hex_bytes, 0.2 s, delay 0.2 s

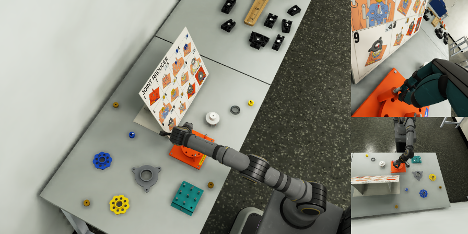R 111 1533 803, 0 100 0, 46 0 89, 1, tips 13 33 105, 18 44 106, 3 47 105. Base. Camera 1598, 4 86 51, 100 -4 0

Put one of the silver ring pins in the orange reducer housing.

7FA80582E800800800FFF800800800800800800800800800800800800
